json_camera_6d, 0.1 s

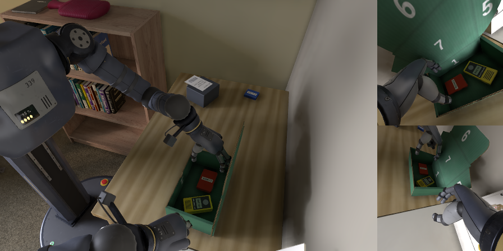R -49 274 570, -4 65 76, 84 -39 38, 36, tips 15 21 125, 24 73 125, 6 72 125, -10 40 66, -21 39 59. L 64 121 754, 1 70 71, -94 -24 26, 82, tips 15 2 125, 24 -95 125, 6 -95 125, -10 -40 65, -21 -40 60. Base. Camera 1505, -1 -70 -71
{"right": {"position": [-0.049, 0.274, 0.570], "rotation": [-0.539, -0.653, 0.532, 0.841, -0.389, 0.375], "gripper": 0.036, "thumb": [0.015, 0.021, 0.125], "index": [0.024, 0.073, 0.125], "middle": [0.006, 0.072, 0.125], "ring": [-0.010, 0.040, 0.066], "little": [-0.021, 0.039, 0.059]}, "left": {"position": [0.064, 0.121, 0.754], "rotation": [-0.350, 0.669, -0.656, -0.937, -0.240, 0.255], "gripper": 0.082, "thumb": [0.015, 0.002, 0.125], "index": [0.024, -0.095, 0.125], "middle": [0.006, -0.095, 0.125], "ring": [-0.010, -0.040, 0.065], "little": [-0.021, -0.040, 0.060]}, "base": [0.000, 0.000, 0.000]}

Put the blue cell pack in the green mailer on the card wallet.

{"right": {"position": [-0.049, 0.274, 0.570], "rotation": [-0.539, -0.653, 0.532, 0.841, -0.389, 0.375], "gripper": 0.037, "thumb": [0.015, 0.021, 0.125], "index": [0.024, 0.074, 0.125], "middle": [0.006, 0.072, 0.126], "ring": [-0.010, 0.040, 0.066], "little": [-0.021, 0.039, 0.059]}, "left": {"position": [0.070, 0.083, 0.770], "rotation": [-0.259, 0.678, -0.688, -0.966, -0.171, 0.195], "gripper": 0.082, "thumb": [0.015, 0.001, 0.125], "index": [0.024, -0.095, 0.125], "middle": [0.006, -0.095, 0.125], "ring": [-0.010, -0.040, 0.065], "little": [-0.022, -0.040, 0.059]}, "base": [0.000, 0.000, 0.000]}
